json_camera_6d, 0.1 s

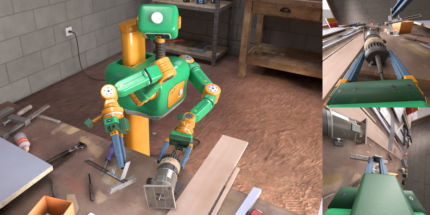R -115 167 998, 22 91 -35, -26 -29 -92, 17. L 33 189 1171, -33 60 -73, -94 -19 27, 70. Camera 772, -1 -87 -49
{"right": {"position": [-0.115, 0.167, 0.998], "rotation": [0.941, -0.293, -0.171, -0.258, -0.291, -0.921], "gripper": 0.017}, "left": {"position": [0.033, 0.189, 1.171], "rotation": [-0.027, -0.780, -0.626, -0.944, -0.186, 0.273], "gripper": 0.070}}

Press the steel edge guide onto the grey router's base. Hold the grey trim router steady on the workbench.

{"right": {"position": [-0.101, 0.159, 0.994], "rotation": [0.976, -0.208, 0.068, -0.014, -0.368, -0.930], "gripper": 0.000}, "left": {"position": [0.034, 0.189, 1.171], "rotation": [-0.026, -0.780, -0.625, -0.946, -0.183, 0.269], "gripper": 0.060}}
